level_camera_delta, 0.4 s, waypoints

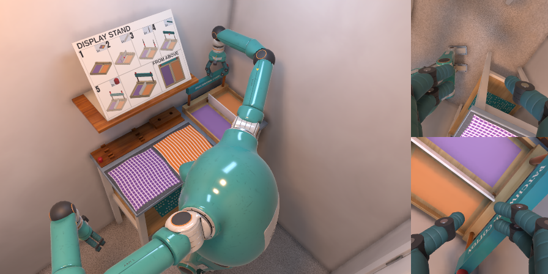R 145 1035 1277, 4 99 -9, -99 6 16, 34, tips 0 -27 146, 12 25 147, -12 25 146. L -325 1122 397, 15 99 -1, -89 14 43, 60, tips 0 39 146, 12 -38 146, -12 -38 146. Base. Camera 1270, 7 77 63, 100 -8 0

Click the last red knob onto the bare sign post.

R423548390503449516501t500499500i500500500m500501500 L500501500500500500501t500500500i500500500m500500500 B500500500
